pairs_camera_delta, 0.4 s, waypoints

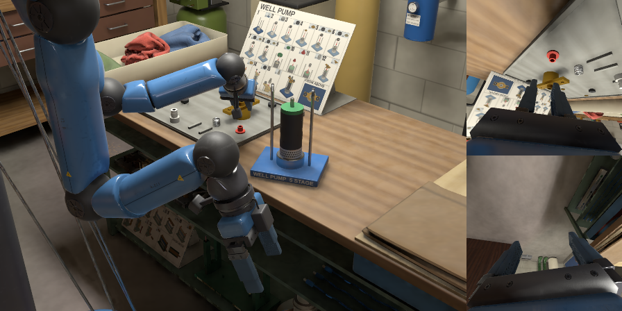R 52 193 1005, 36 87 34, 35 -46 81, 94. L 29 -149 1680, 16 33 93, -97 -10 20, 30. Base. Camera 794, -2 -87 -49

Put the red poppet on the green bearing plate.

R: position x=+0 y=-1 z=+0 | L: position x=-8 y=+10 z=+19 rotation rx=+0.4 ry=+0.2 rz=-0.3 | base forward=+0 left=+0 turn_left=+0.0
